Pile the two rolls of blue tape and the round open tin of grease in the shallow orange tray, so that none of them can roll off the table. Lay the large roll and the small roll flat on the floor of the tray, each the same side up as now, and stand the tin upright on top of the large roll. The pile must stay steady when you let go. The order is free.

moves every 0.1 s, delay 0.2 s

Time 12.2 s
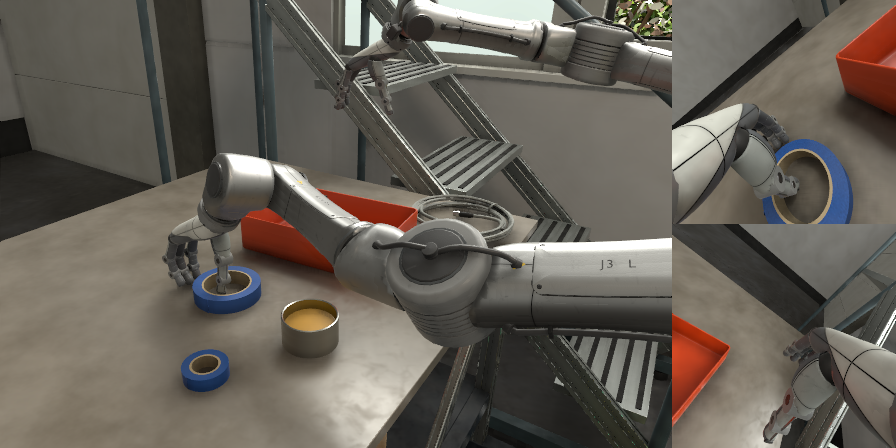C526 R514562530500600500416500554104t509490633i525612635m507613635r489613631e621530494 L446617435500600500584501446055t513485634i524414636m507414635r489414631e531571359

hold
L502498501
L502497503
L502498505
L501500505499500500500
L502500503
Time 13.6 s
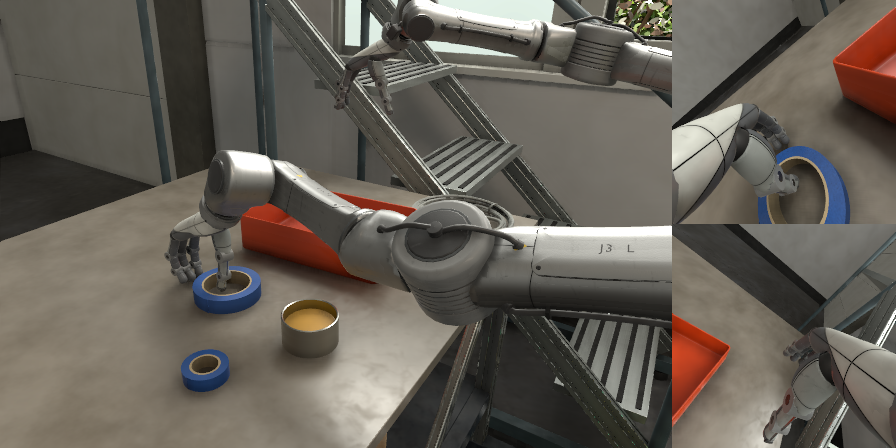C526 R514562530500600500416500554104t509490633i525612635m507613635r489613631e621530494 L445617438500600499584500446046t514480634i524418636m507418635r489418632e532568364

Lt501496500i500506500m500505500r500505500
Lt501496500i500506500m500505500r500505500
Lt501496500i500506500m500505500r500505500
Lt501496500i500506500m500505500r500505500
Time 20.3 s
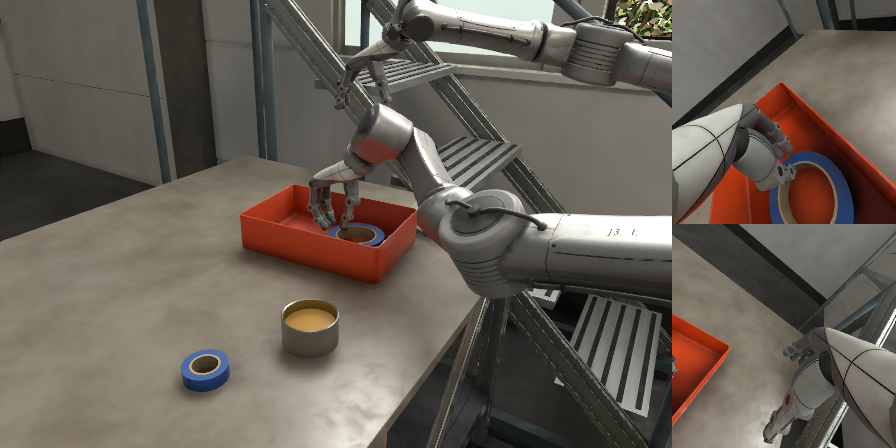C526 R515562530500600500416500554104t509490633i525612635m507613635r489613631e621530494 L499606482500600500584500446023t515471634i524433636m506432635r488438631e547572384

L482472454t499509500i501490500m500489500r500485500e473501465
L479480449t498510500i501490500m500489500r500487500e473503461
L478487447499500500500t498511500i500489500m500489500r500486500
L479491446t498511500i500489500m500489500r500488500
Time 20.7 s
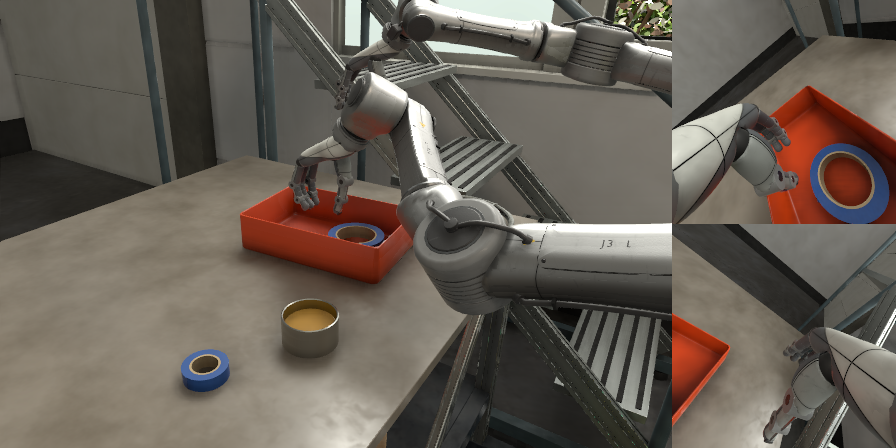C526 R514562530500600500416500554104t509490633i525612635m507613635r489613631e621530494 L493594466499600501584501446048t513482634i525418636m506418635r488418631e537572370

L479494446t498511500i500489500m500489500r500489500
L478495445t498511500i500489500m500489500r500489500
L477497445t499507500m500492500
L478500445t500503500
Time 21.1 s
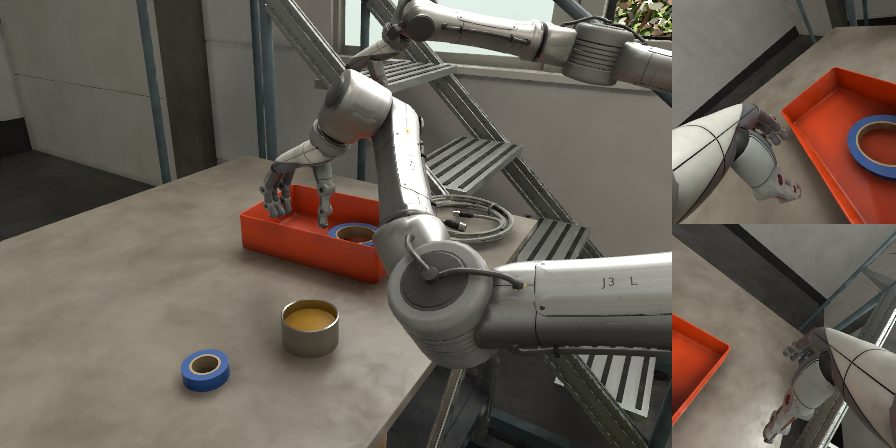C526 R514562530500600500416500554104t509490633i525612635m507613635r489613631e621530495 L484591444499600500584501446076t511496634i525404636m507404635r488403632e529577351

L478503446e491505456
L478506447
L478508447
L479512448
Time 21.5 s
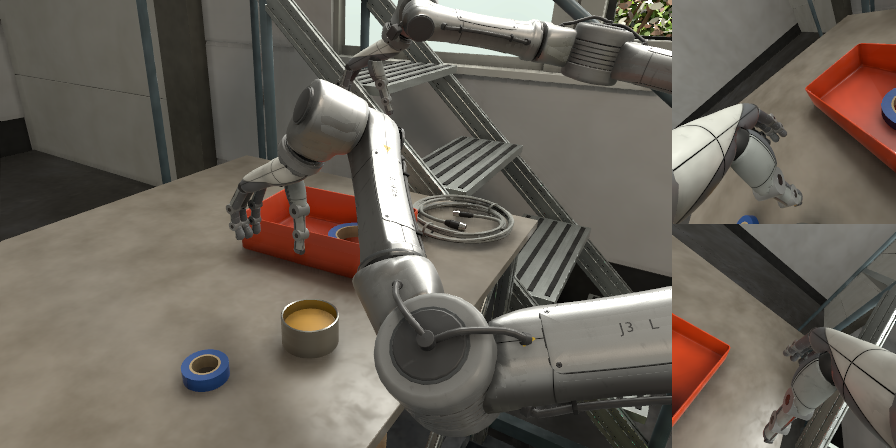C526 R514562530500600500416500554104t509490633i525612635m507613635r489613631e621530495 L475592422499600500584501446083t510499634i525400636m507400635r488400632e526580333

L480514449
L480516449
L480517451
L481518453
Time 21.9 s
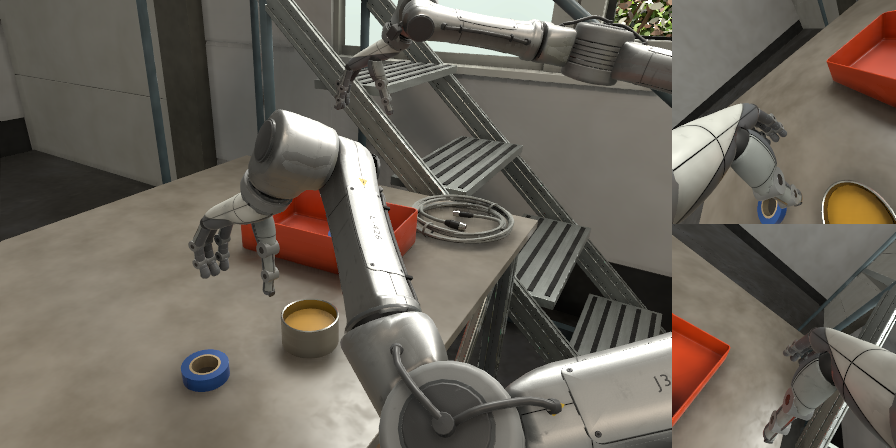C526 R514562530500600500416500554104t509490633i525612635m507613635r489613631e621530494 L466598400499600500584500446083t510499634i525400636m507400635r488400632e527584315

L485516461
L489512472
L494507483
hold
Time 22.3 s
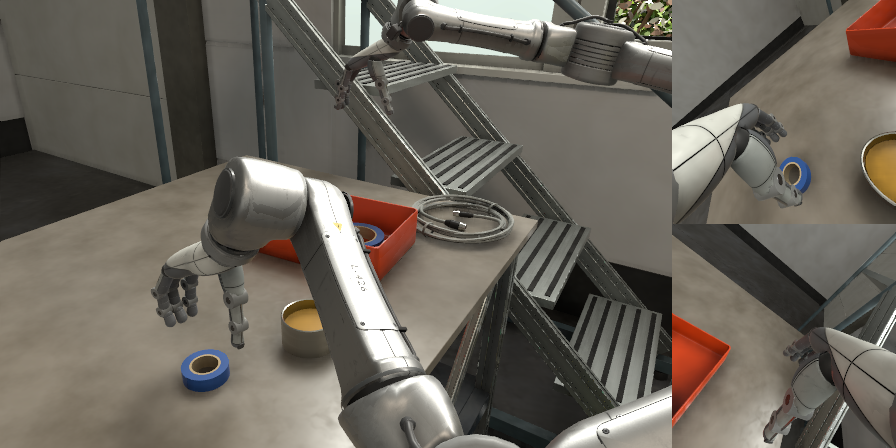C526 R514562529500600500416500554104t509490633i525612635m507613635r489613631e621530494 L460605384500600500584500446083t510499634i525400636m507400635r488400632e529586303

hold
hold
L501499500
L501499500
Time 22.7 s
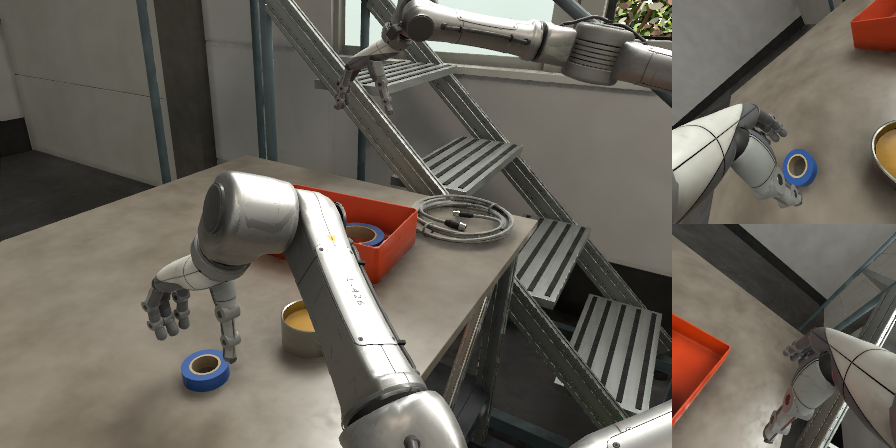C526 R514562529500600500416500554104t509490633i525612635m507613635r489613631e621530494 L459606382500600500584500446083t510499634i525400636m507400635r488400632e529586301

L500499501
hold
L501499501
hold
hold
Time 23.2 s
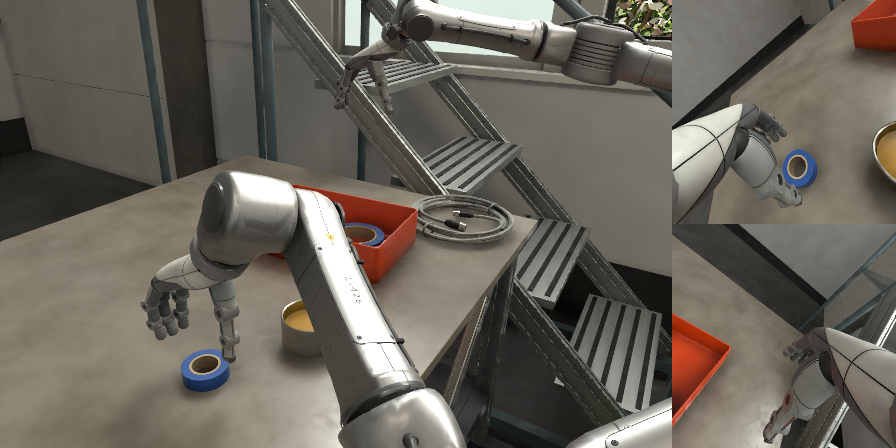C526 R514562529500600500416500554104t509490633i525612635m507613635r489613631e621530494 L458606383500600500584500446083t510499634i525400636m507400635r488400632e529586302

L501506500m500502500r500501500
L501513500t501497500i500503500m500505500r500505500
L502520500
L502521500t501497500i500503500m500504500r500504500
L502519500t501497500i500503500
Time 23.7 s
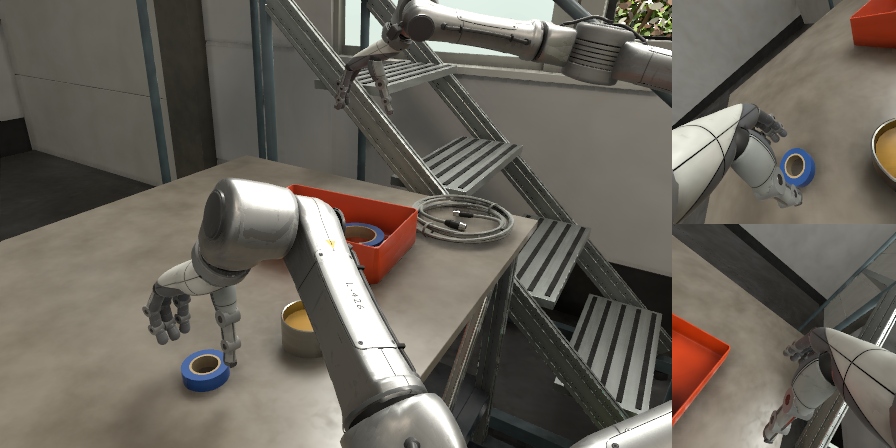C526 R514562530500600500416500554104t509490633i525612635m507613635r489613631e621530494 L459610383500600500584500446079t511497634i525401636m507403635r488402631e531589302

L501513500t501497500i500503500
L501506500t500494500m500502500
Lt500500499i500499500m500501500
Lt500498500i500500499m500501500
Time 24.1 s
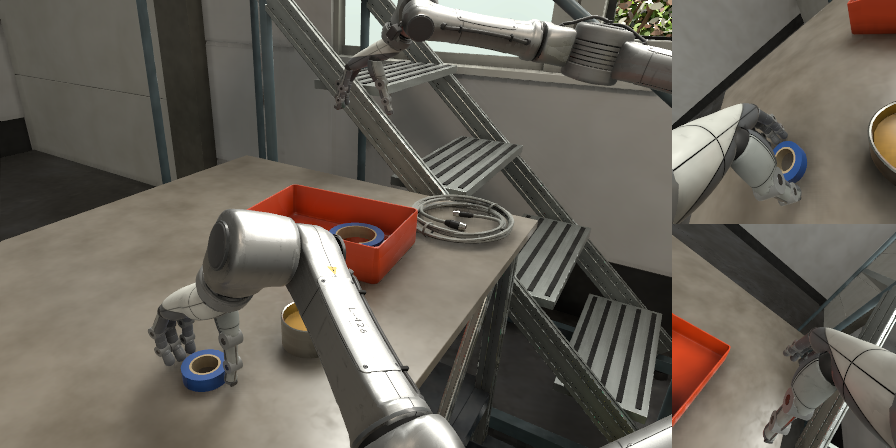C526 R514562529500600500416500554104t509490633i525612635m507613635r489613631e621530494 L459617383500600500584500446072t511494634i525405636m506405635r488405632e532592301

Lt500501500i500501500m500499500
Lt500498500i500500499m500502500r500501500
Lt501495500i500503500m500505500r500505500
Li500505500
Lt501495500i500506500m500505500r500505500
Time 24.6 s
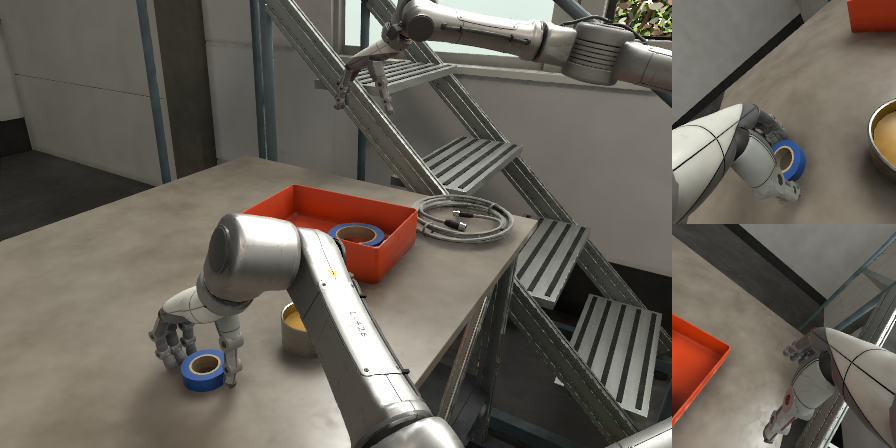C526 R514562529500600500416500554104t509490633i525612635m507613635r489613631e621530494 L459617383500600500584500446069t512491634i525406635m506407635r488405631e532592301

Lt501496500i500505500m500505500r500505500
Lt501496500i500505500m500505500r500505500
Lt500501500i500505500m500499500r500505500
Li500505500m500499500r500505500
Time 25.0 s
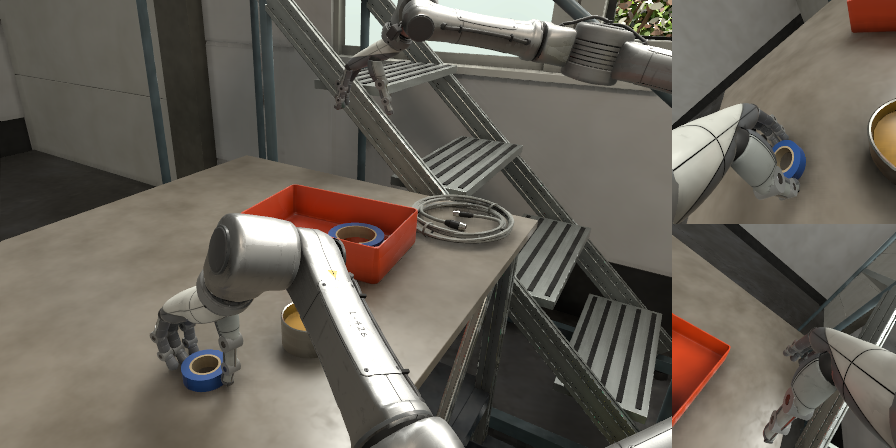C526 R514562529500600500416500554104t509490633i525612635m507613635r489613631e621530494 L459617383500600500584500446058t512487634i525412635m506412636r488412632e532592301

Li500505500r500505500
Lt501488499m500504499r500503500
Lt502476497i499508499m500507499
Lt503468494i499514497m500509498
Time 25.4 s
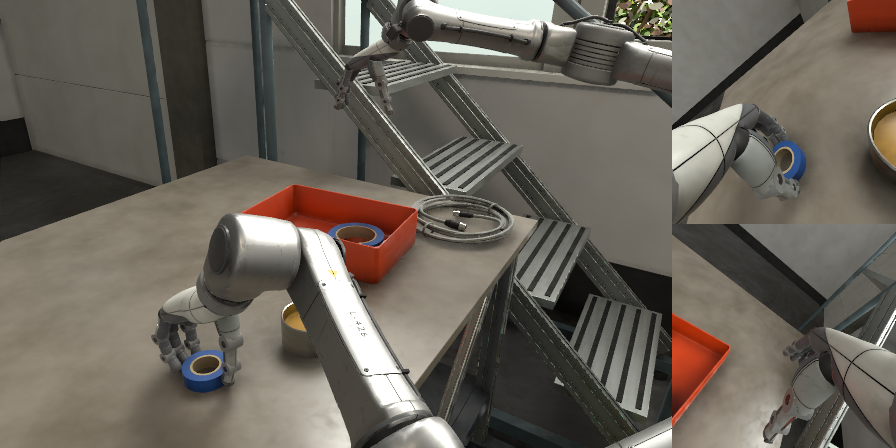C526 R514562529500600500416500554104t509490633i525612635m507613635r489613631e621530494 L459617383500600500584500446058t512489634i525417635m506412636r488418632e532592301

L501497500t502471494m500509498
L501492500t502471494i498518497m500512498r500503500
L501484501t502472494i498518497e494491502
L503474506t502471494r500505499
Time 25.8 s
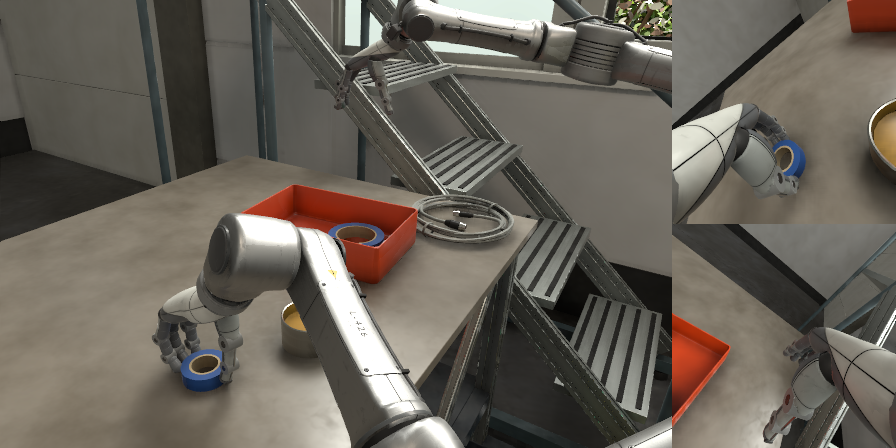C526 R514562529500600500416500554104t509490633i525612635m507613635r489613631e621530494 L459617383500600500584500446053t513484634i525416635m507412635r488419632e532591301

L505466514t502471494r500505499
L508464527t502471494
L511467538t502470494
L514474546t502470494r501504499
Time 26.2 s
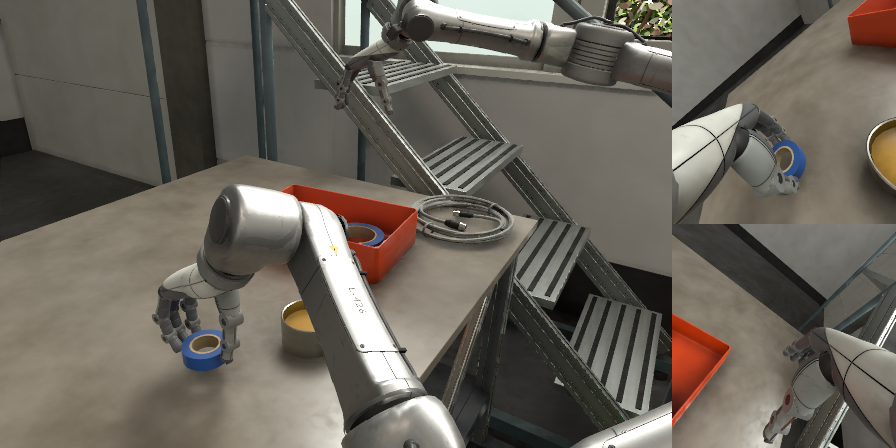C526 R514562529500600500416500554104t509490633i525612635m507613635r489613631e621530494 L460606387500600500584500446053t513484634i525417635m506413635r488421631e528585306

L515480550t502470494
L515485551t502470494
L515488552t502470494
L516491552501500500500t502470494
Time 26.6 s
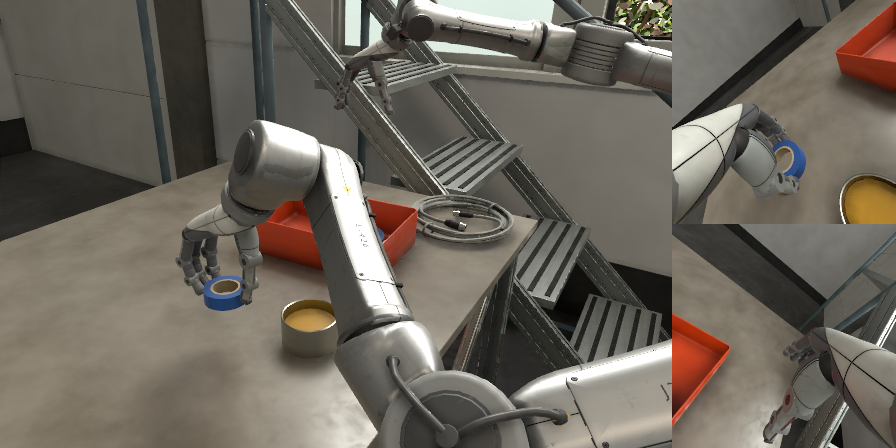C526 R514562530500600500416500554104t509490633i525612635m507613635r489613631e621530494 L465597406500600500584500446053t513484634i525417635m507414635r489421631e525581323

L516493553t502470494
L516494553t502470494
L516495553t502470494
L515497552t502470494e510484545
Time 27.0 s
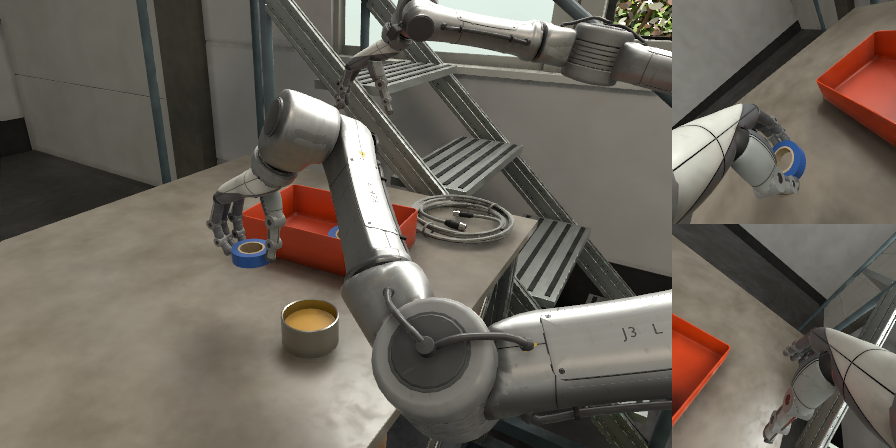C526 R514562530500600500416500554104t509490633i525612635m507613635r489613631e621530494 L471594428501600500584499446053t513485634i525417635m507414635r489421631e527577343

L515498552t502470494
L515498552t502470494
L516499552t502470494
L515499549t502470494
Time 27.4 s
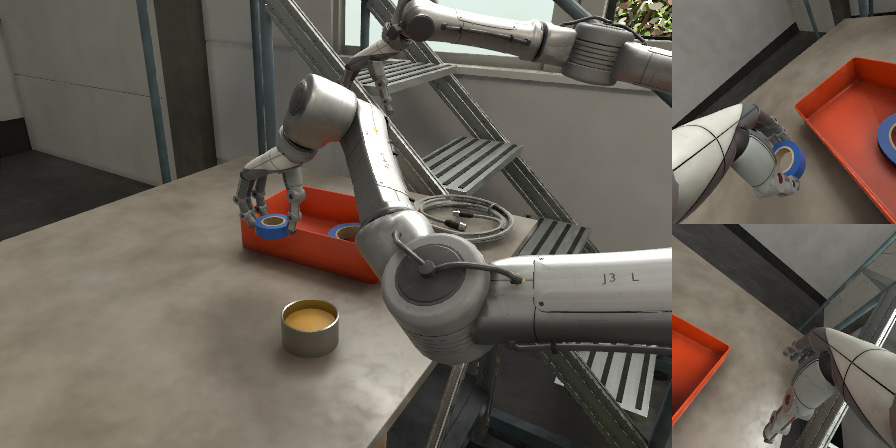C526 R514562530500600500416500554104t509490633i525612635m507613635r489613631e621530495 L476593450501600500584499446053t513485634i525417635m507414635r489421631e532570362

L514499545501501501500t502470494
L510498534t502470494
L507498523t502470494
L503499510t502470494
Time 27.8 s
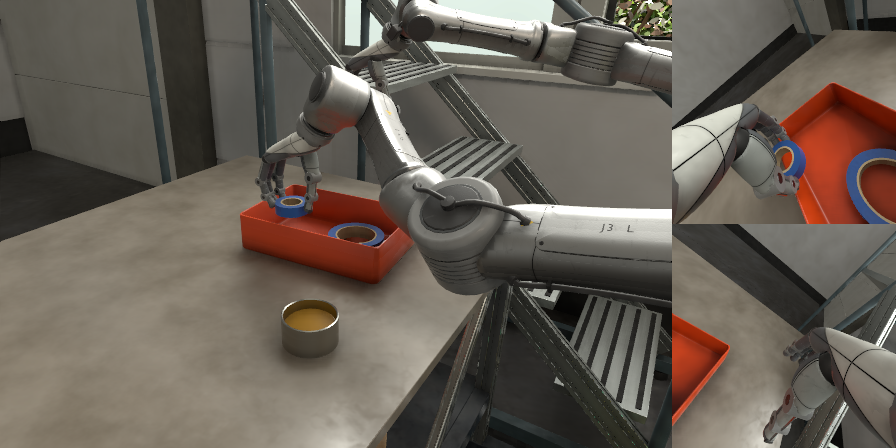C526 R514562530500600500416500554104t509490633i525612635m507613635r489613631e621530495 L482593471501600500584499445053t513485634i525417635m507414635r489421631e541562380

Lt502470494
Lt502470494
Lt502470494
Lt502470494
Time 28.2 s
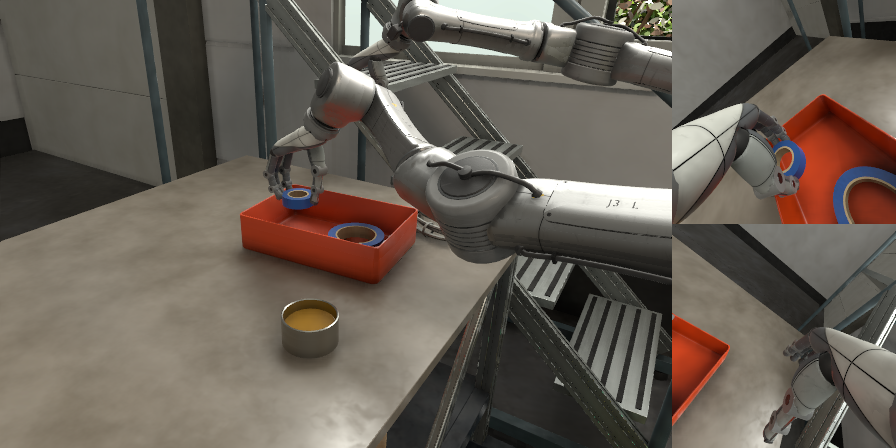C526 R515562530500600500416500554104t509490633i525612635m507613635r489613631e621530495 L483593475500600500584500445053t513485634i525417635m507414635r489421631e543560383

Lt502470494
L501499497t502470494
L501499496t502470494
Lt502470494
Lt502470494
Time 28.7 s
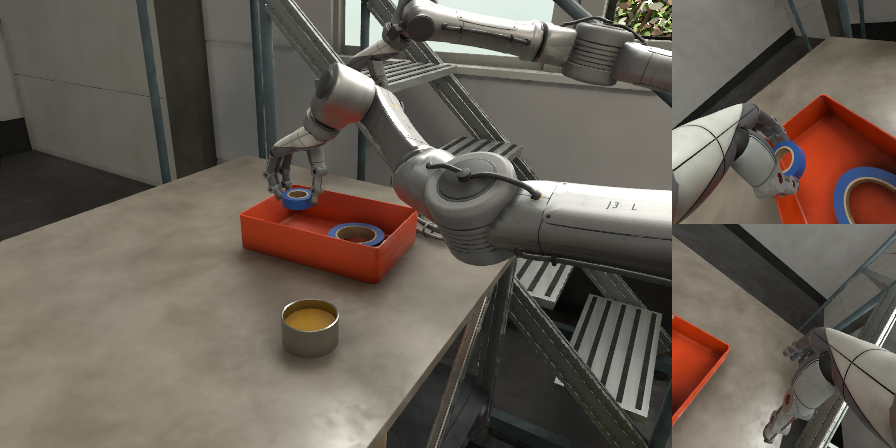C526 R515562530500600500416500554104t509490633i525612635m507613635r489613631e621530495 L483593475500600500584500445053t513485634i525417635m507414635r489421631e543561382

Lt502470494
Lt501470494
L501503498t501470494
L501512498t501470494
L501525498t501470494r500503500
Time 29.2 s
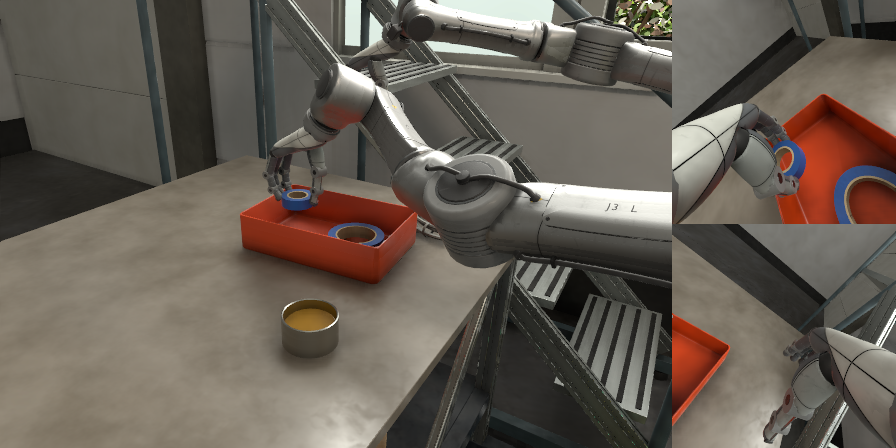C526 R515562530500600500416500554104t509490633i525612635m507613635r489613631e621530495 L483593475500600500584500445053t513485634i525417635m507414635r489421631e543561382

L501538499t501470494
L501543499500499500500t501470494
L501539499t501470494r500502499
L501528498500500500500t501470494
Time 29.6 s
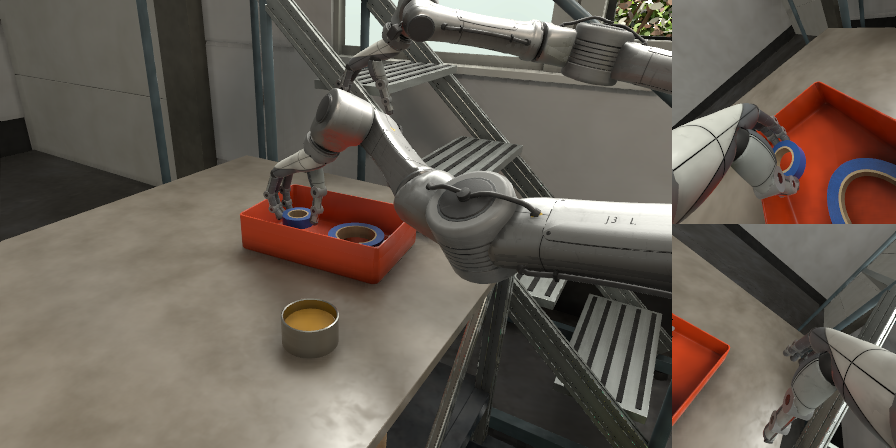C526 R514562530500600500416500554104t509490633i525612635m507613635r489613631e621530495 L483607475500600500584500446053t513485634i525417635m507414635r488421632e545568382

L501517497t501470494
L501509498t501470494r501503500
Lt501470494
Lt501470494
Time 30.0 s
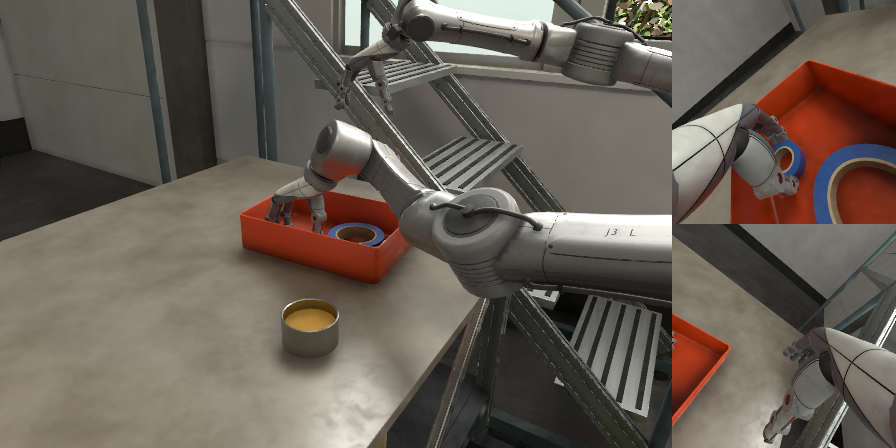C526 R515562530500600500416500554104t509490633i525612635m507613635r489613631e621530495 L482616475500600500584500446053t513485634i525417635m507414635r488421631e547572383

Lt501470494
Lt501470494
Lt500484498i499508499m500505499r500501500
L501499497t500499500i500501500m500501500r500501500
Lt500501500i500499500m500499500r500499500
L501498498
L502493498t500499500i500499500m500499500r500498500
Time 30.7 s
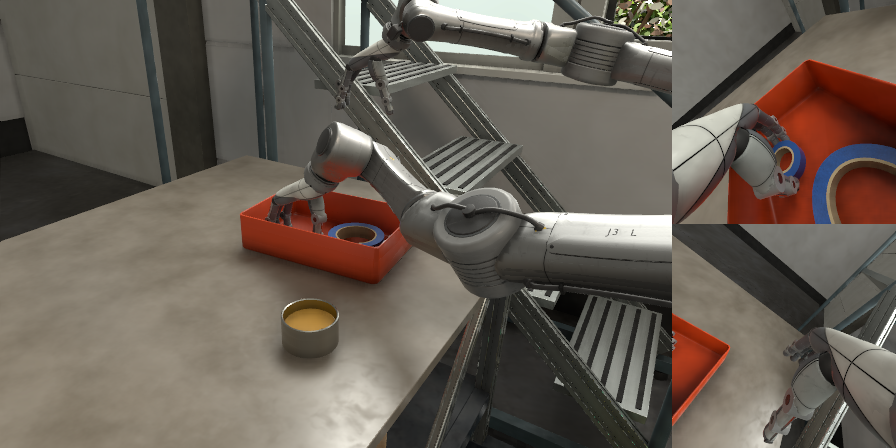C526 R515562530500600500416500554104t509490633i525612635m507613635r489613631e621530494 L482616475500600500584500446055t513486634i525416635m507413635r489421632e547572383

L502485498t500500499i500499500m500499500r500498500
L501472496t499504500i500495500m500495500r500495500e494487498
L502459492t499508500i499490500m500492500r500489500e489484495
L503455482t499509500i499489500m500490500r500485500e483490484
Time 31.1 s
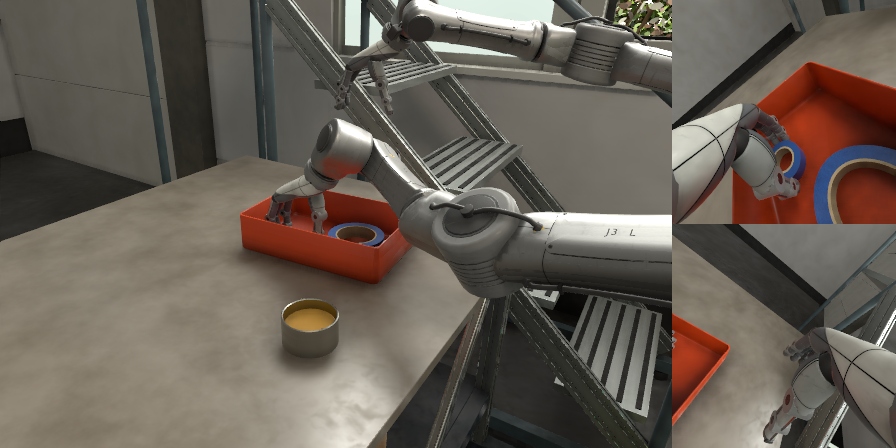C526 R514562530500600500416500554104t509490633i525612635m507613635r489613631e621530495 L483613475500600500584500446058t512487634i525414635m507411635r489418632e545570382

L505460467t499508500i500489500m500490500r500485499
L506471453t499508500i500490500m500490500r500487499
L507484445t498509500i500490500m500489500r500488500
L508495443t498510500m500490500r500490500
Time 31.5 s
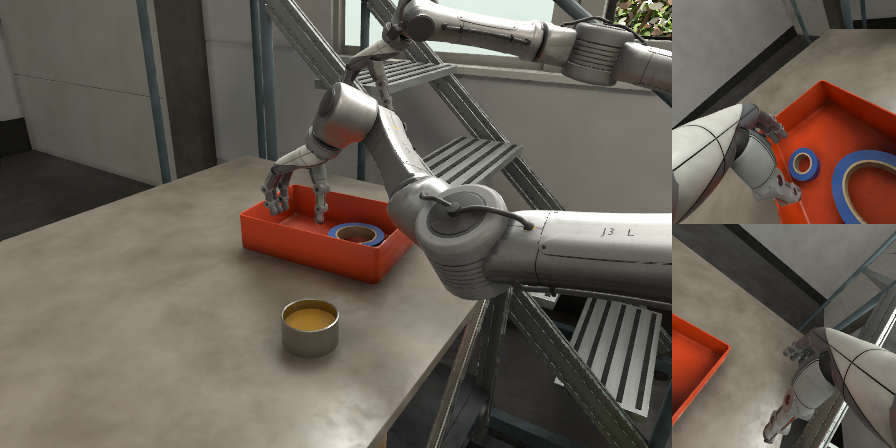C526 R515562530500600500416500554104t509490633i525612635m507613635r489613631e621530494 L484596466499600501584501446081t511497634i525401636m507399636r489401631e536571369

L508500442t499508499i500492499r500492500
L508503441r500495500e489521451
L509504441e492519450
L508506441
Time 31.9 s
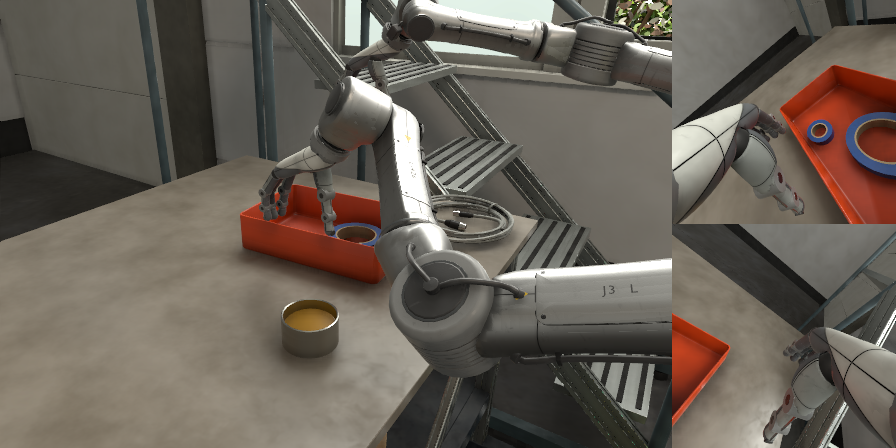C526 R514562530500600500416500554104t509490633i525612635m507613635r489613631e621530494 L487594443499600501584501446104t509509633i525389635m507388636r488389631e530582348

L508508442
L508510444
L508511446
L507510454
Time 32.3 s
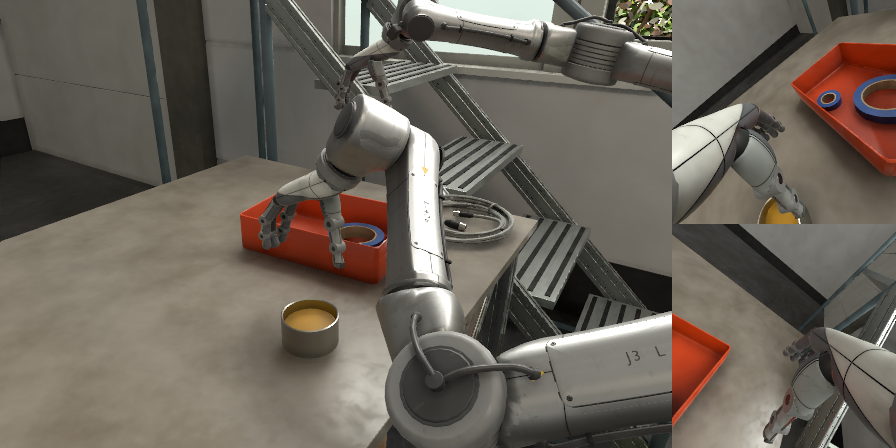C526 R514562530500600500416500554104t509490633i525612635m507613635r489613631e621530494 L491597420499600501584501446104t509510633i525388635m507388636r488387632e530590326

L505509466
L503505481
L502503492
hold
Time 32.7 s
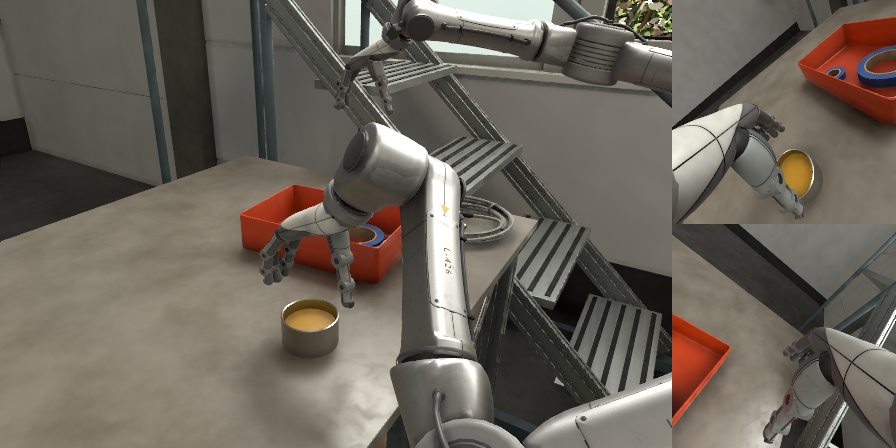C526 R514562529500600500416500554104t509490633i525612635m507613635r489613631e621530494 L494601403500600501584501446104t509510633i525388635m507388636r488387632e532594313

hold
hold
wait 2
L501499501
hold
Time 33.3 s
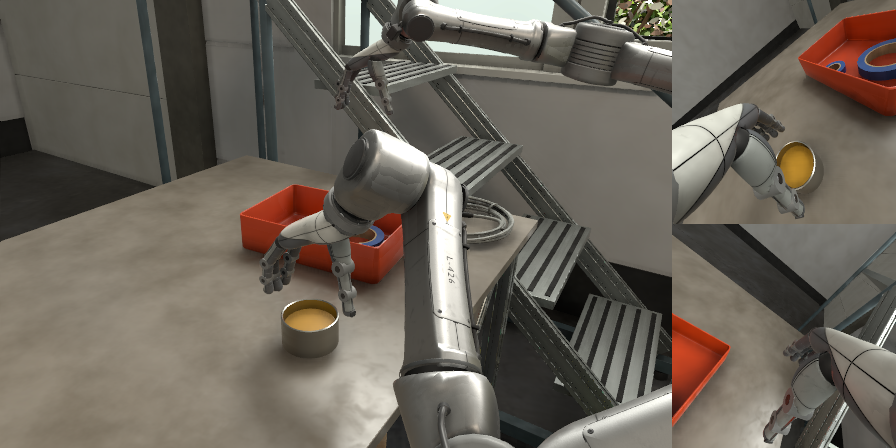C526 R514562529500600500416500554104t509490633i525612635m507613635r489613631e621530494 L494601402500600500584500446104t509510633i525388635m507388636r488387632e532594313

hold
hold
L500506500
L500514500
L500521500
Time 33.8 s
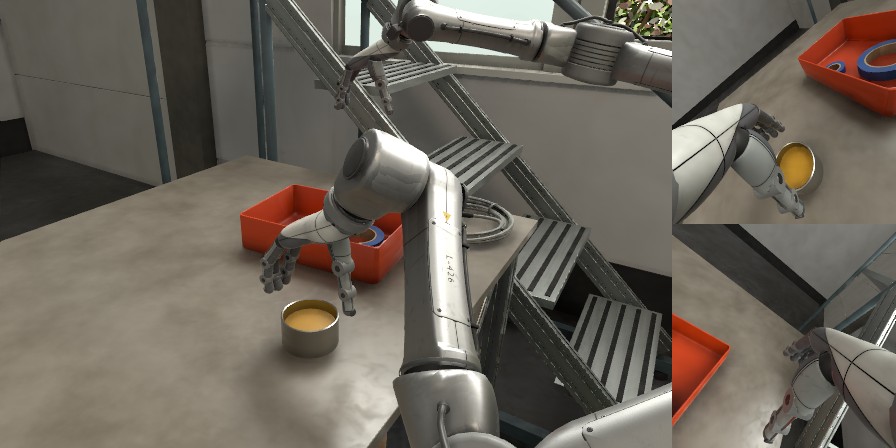C526 R514562530500600500416500554104t509490633i525612635m507613635r489613631e621530494 L494601402500600500584500446104t509510633i525388635m507388636r488387632e532595313

L500523500500500501500
L501520499
L501514499
L501507500
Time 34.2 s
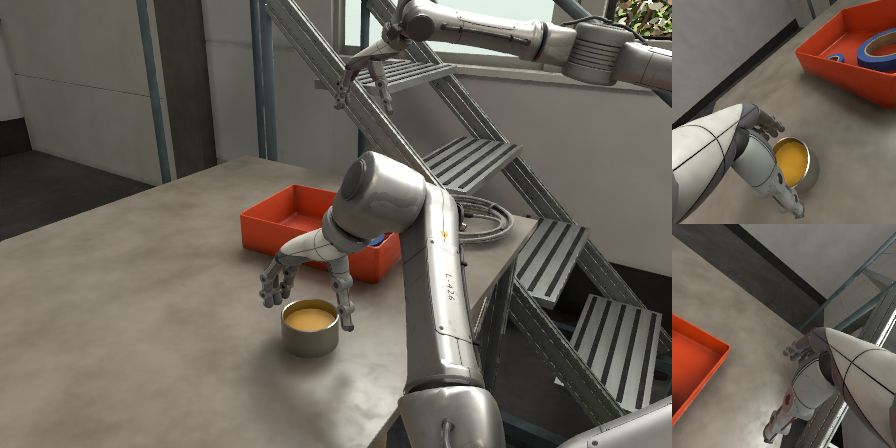C526 R514562530500600500416500554104t509490633i525612635m507613635r489613631e621530494 L493610402500600500584500446104t509510633i525388635m507388636r488387632e535599311

hold
hold
hold
Lt501494501i500506501m500503500r500503500
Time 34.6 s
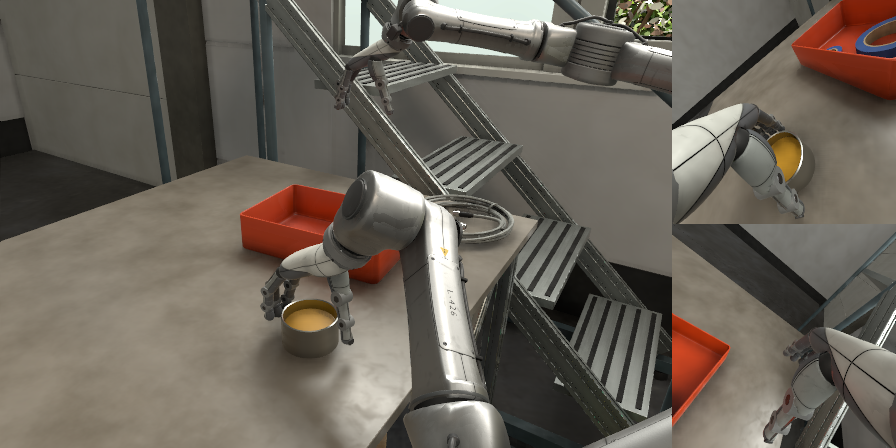C526 R514562530500600500416500554104t509490633i525612635m507613635r489613631e621530494 L493613402500600500584500446104t509510633i525388635m507388636r488387632e536600311

Lt501492501i500508501m500504500r500505500
Lm500504500
Lt501496500i500504500m500504500r500504500
Lt501496500i500504500m500504500r500504500
Lt501496500i500504500m500504500r500504500
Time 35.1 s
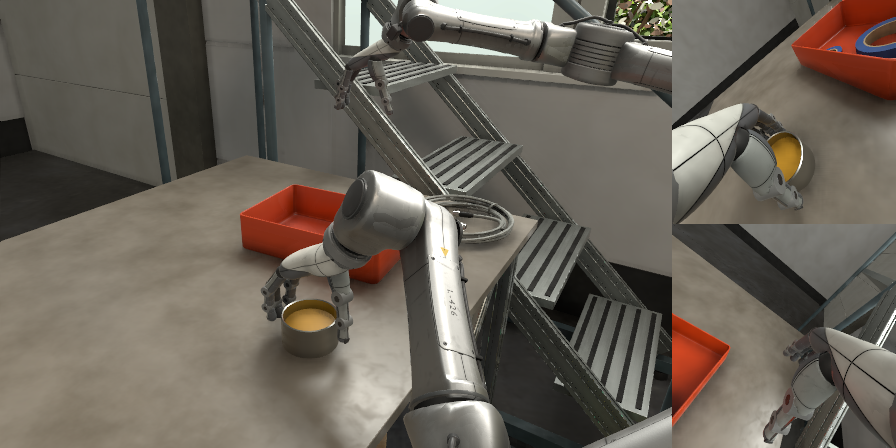C526 R514562530500600500416500554104t509490633i525612635m507613635r489613631e621530494 L493613402500600500584500446091t510502634i525396636m507393636r489392631e536600311

Lt501496500i500504500m500504500r500505500
Lt501496500i500504500m500504500r500505500
Lt501496500i500500499m500505500r500505500
Lt501495500i500498500m500505500r500505500
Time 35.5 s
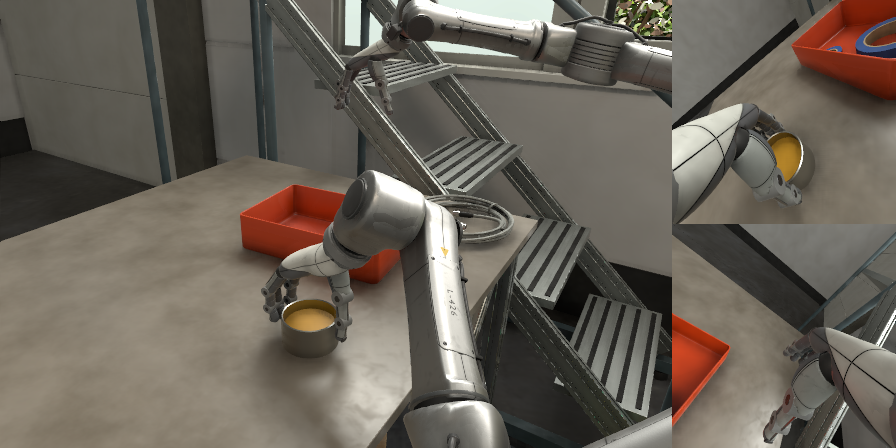C526 R514562530500600500416500554104t509490633i525612635m507613635r489613631e621530494 L493613402500600500584500446081t511497634i525401636m507398636r489398631e536600311

L501499499t500495500i500503500m500501499r500505500
Lt500484500i499510501m500504500
Lt501474498i499516500m500508499r500503500
Lt501470497i499516500m500509500r500504500
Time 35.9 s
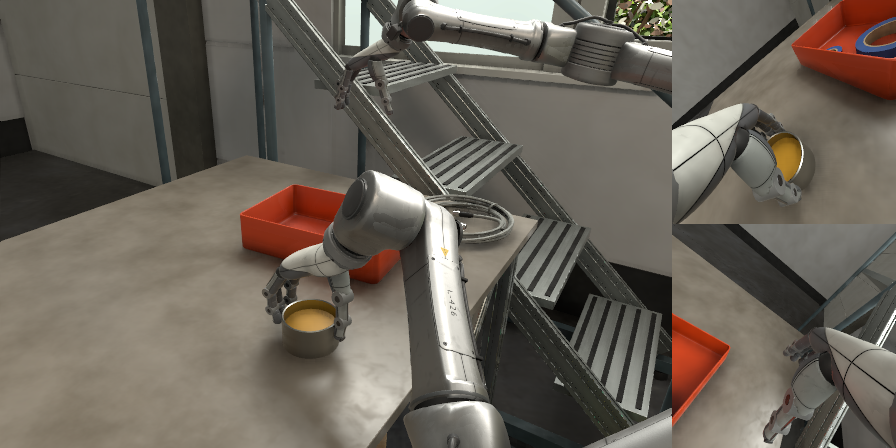C526 R514562530500600500416500554104t509490633i525612635m507613635r489613631e621530494 L493613402500600500584500446078t511495634i525402635m507398635r489403631e536600311

L501495500t502469497i499517500m500511500
L501489500t501470497i499518500r500505500
L501480502t501470496
L502470504t501469496e489484510
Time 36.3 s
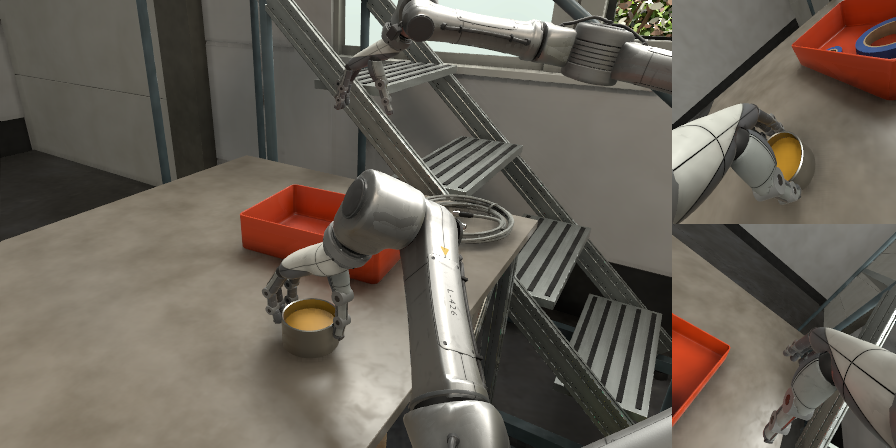C526 R514562530500600500416500554104t509490633i525612635m507613635r489613631e621530494 L493612402500600500584500446076t511493634i525403636m507400635r488404631e535600311

L504462513t501469496
L507460524t501469496r501504500
L510465536t501469496
L512473543t501469496
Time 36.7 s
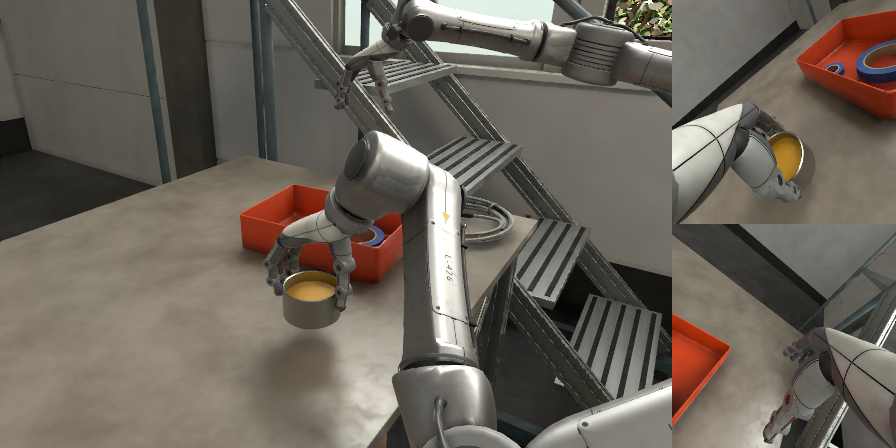C526 R514562529500600500416500554104t509490633i525612635m507613635r489613631e621530494 L495598408500600500584500446076t511493634i526403636m507400636r488404631e531592318

L514480548t501469496
L514487550t501469496
L514491550t501469496
L514495550t501469496
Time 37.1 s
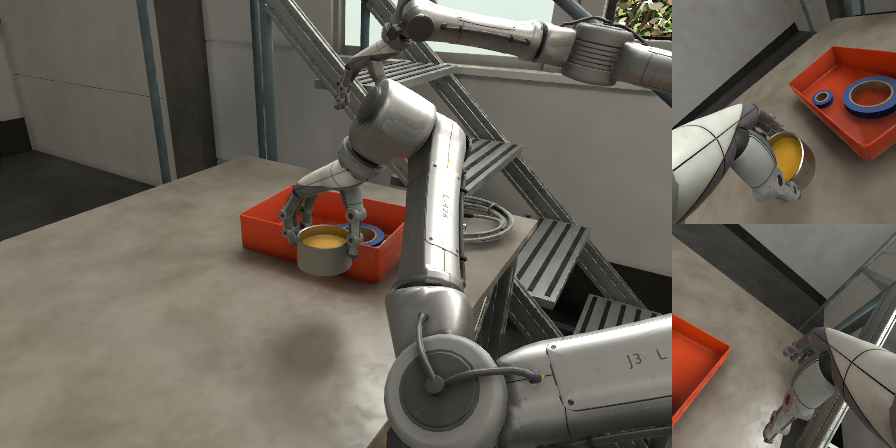C526 R514562530500600500416500554104t509490633i525612635m507613635r489613631e621530494 L499590427500600499584500446076t511493634i526403636m507400636r488404631e529586338

L514497551t501469496
L514499551t501469496e511485542
L514499551t501469496
L514499550t501469496
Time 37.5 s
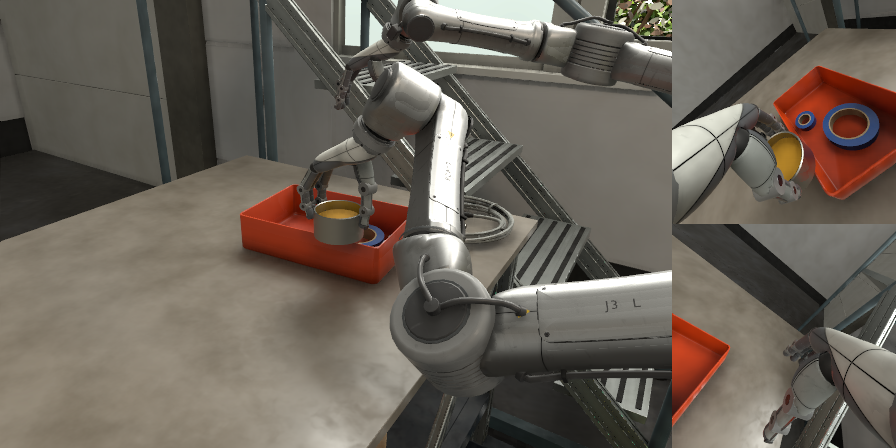C526 R514562530500600500416500554104t509490633i525612635m507613635r489613631e621530494 L504589449500600499584499446076t511493634i526403636m507399636r488404631e533580357

L514499549t501469496
L513498546t501469496
L511499538t501470496
L507499526t501469496
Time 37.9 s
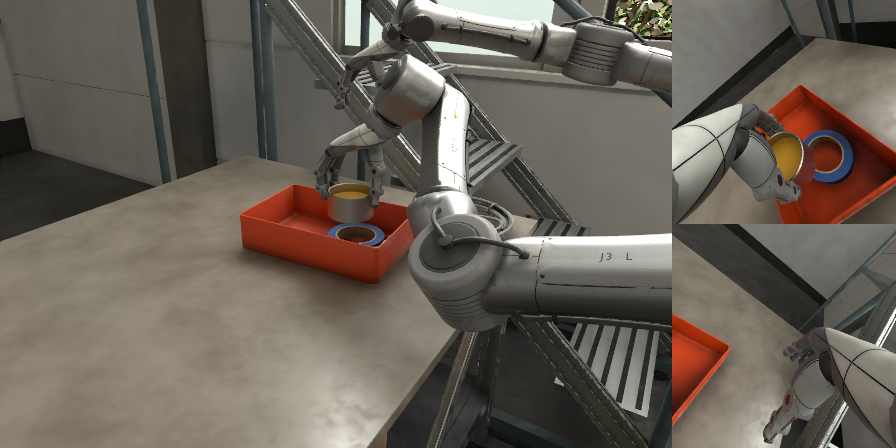C526 R514562530500600500416500554104t509490633i525612635m507613635r489613631e621530495 L510589470500600499584499446076t511493634i526403636m507399636r488404631e540573374

L504499514t501469496
L501498505t501469496
Lt501469496
Lt501469496i498517499
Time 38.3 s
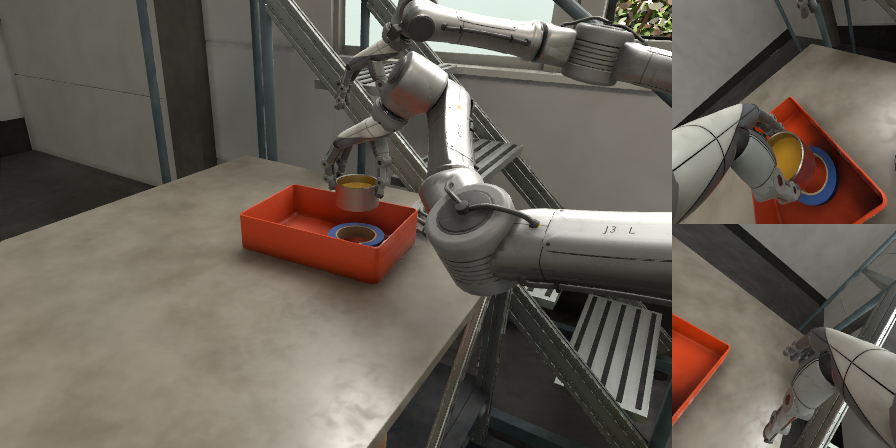C526 R515562530500600500416500554104t509490633i525612635m507613635r489613631e621530495 L512589478500600499584500446076t511493634i526403636m507400636r488404631e544569381

Lt501469496
Lt501469496
Lt501469496
Lt501469496
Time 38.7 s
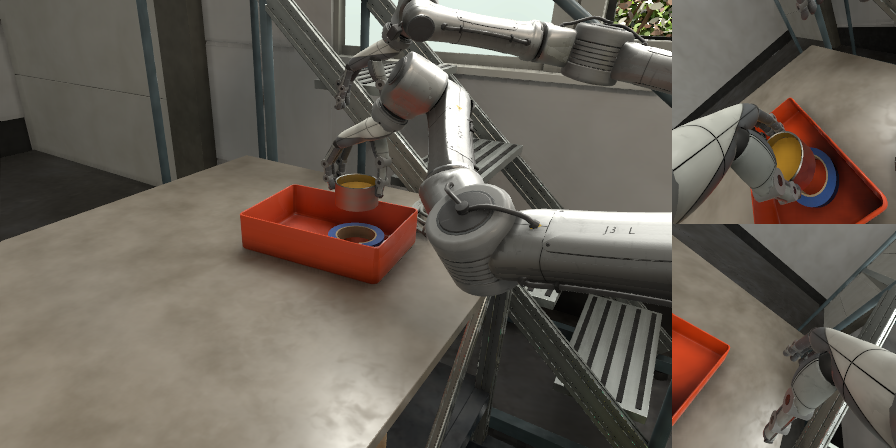C526 R515562530500600500416500554104t509490633i525612635m507613635r489613631e621530495 L511589478500600500584500446076t511493634i525403635m507400636r489404631e544570381

Lt501469496
Lt501469496
Lt501469496r501504500
Lt501469496
L500500498t501469496
L500505498t500469496
L501512498t500469496
L501522498t500469496
L500529499t500469496
L500529499t500469496e503513496
